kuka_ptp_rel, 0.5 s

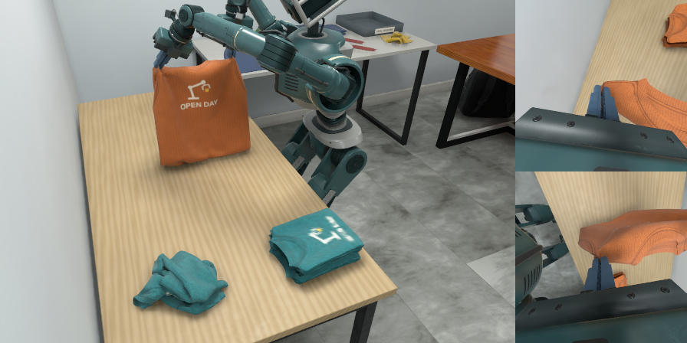R joints 151 20 -104 104 -42 86 -15, 317 -27 1164, 15 -1 -99, 99 2 15, 3. L joints 123 20 -99 81 -75 60 -24, 560 -27 1159, 49 -43 -76, -87 -14 -48, 4. Torso joints 331. Base. Camera 713 1262 1619, -29 -77 -57, -93 36 0

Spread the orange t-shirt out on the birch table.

R: PTP_REL {A1 -3.83, A2 -5.80, A3 -2.29, A4 1.72, A5 -1.01, A6 -7.76, A7 3.54}
R: GRIP(0.0)
L: PTP_REL {A1 -4.31, A2 6.01, A3 -1.71, A4 5.72, A5 -0.98, A6 -2.65, A7 -2.41}
L: GRIP(5.4)
